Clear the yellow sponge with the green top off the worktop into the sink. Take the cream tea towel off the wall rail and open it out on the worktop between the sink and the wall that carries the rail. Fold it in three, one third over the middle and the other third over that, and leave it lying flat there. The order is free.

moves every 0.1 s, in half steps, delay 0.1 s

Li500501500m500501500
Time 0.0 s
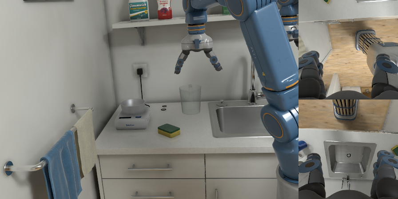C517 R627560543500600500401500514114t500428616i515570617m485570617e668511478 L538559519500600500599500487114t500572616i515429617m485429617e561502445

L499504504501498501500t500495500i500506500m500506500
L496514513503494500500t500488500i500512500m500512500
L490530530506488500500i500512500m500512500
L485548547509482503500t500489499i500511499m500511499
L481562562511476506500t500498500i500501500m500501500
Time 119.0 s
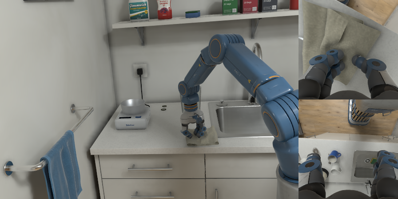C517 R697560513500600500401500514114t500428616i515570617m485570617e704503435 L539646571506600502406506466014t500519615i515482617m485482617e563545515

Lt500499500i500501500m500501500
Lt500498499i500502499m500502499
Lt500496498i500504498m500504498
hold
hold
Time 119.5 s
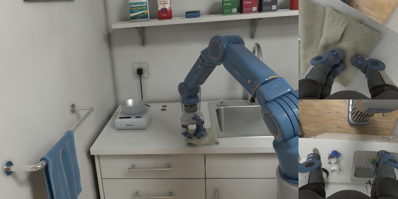C517 R697560513500600500401500514114t500428616i515570617m485570617e704503436 L539647571506600502406506466008t500515613i515485616m485485616e563545515

Lt500499500
hold
L500500500500500497500t500501501i500499500m500499500
L500502500501500496500
L496502501t500502501i500499501m500499501
L489502503501502499500i500499501m500499501
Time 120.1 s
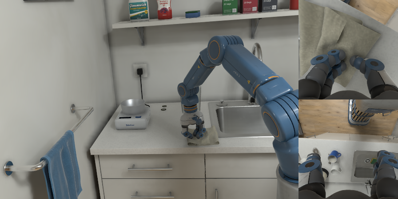C517 R697560513500600500401500514114t500428616i515570617m485570617e704503436 L539647571508600503406508466007t500514613i515485615m485485615e562545515

L475502506
L463502509500504500500
L456502510
L452502512500504500500t500503502i500499501m500499501e482532507
L452502512500504500500
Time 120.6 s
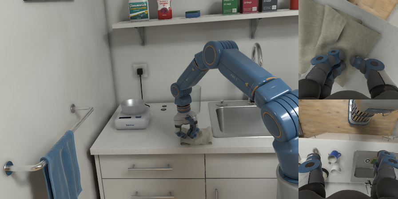C517 R697560513500600500401500514114t500428616i515570617m485570617e704503435 L529647574508600503405508469008t500515613i515484616m485484616e557551516

L456502510500504500500
L465502507
L476502504500502500500
L492502503t500504502i500499500m500499500
L503502503500500503500
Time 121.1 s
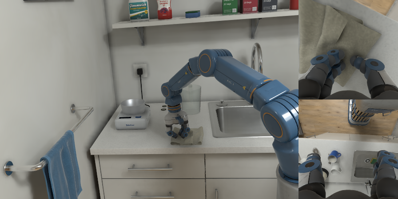C517 R697560513500600500401500514114t500428616i515570617m485570617e704503435 L522647576508600503405508471009t500515614i515483617m485483617e553556516

L509502503499500504500t500510502i500493500m500493500
L509504503t500507502i500497500m500497500
L509504503t500511501i500493500m500493500
L509504503499500501500t500509502i500497501m500497501
L509504503t500513501i500493500m500493500
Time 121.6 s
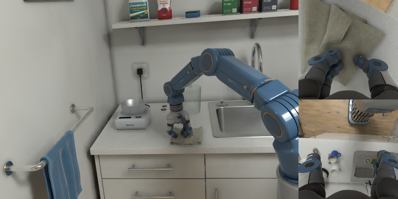C517 R697560513500600500401500514114t500428616i515570617m485570617e704503436 L524647577505600502404506471023t500524615i515478617m485478617e556556517

L508504500i500497500m500497500
L508506500500500500500t500514501i500492500m500493500
L507506501t500510501i500497500m500497500
L507506501t500514500i500492500m500492500
L508506500500500500500t500510501i500496500m500496500
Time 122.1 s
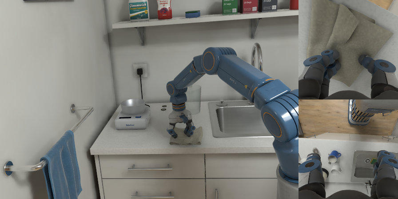C517 R697560513500600500401500514114t500428616i515570617m485570617e704503436 L526646577505600502404505471041t500535615i515472617m485472617e557555518

L508506500t500514500i500491500m500491500
L507506501t500510500i500495500m500495500
L507506501t500513499i500491500m500490500
L508506500499500501500t500509500i500495500m500494500
L508504500t500512499i500490500m500490500
